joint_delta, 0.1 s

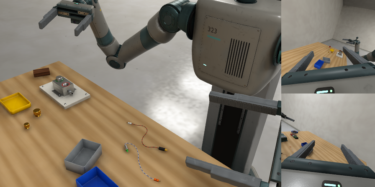R joints -2 46 62 133 -80 75 -16, 442 -461 306, 87 48 -11, 49 -86 11, 115. L joints 40 43 -6 114 -66 65 -5, 572 178 312, 24 -97 -7, -88 -25 41, 128. Torso joints 592. Camera 939 347 647, -62 -55 -56, -66 75 0

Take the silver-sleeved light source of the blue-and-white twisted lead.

R485575465505508536527487
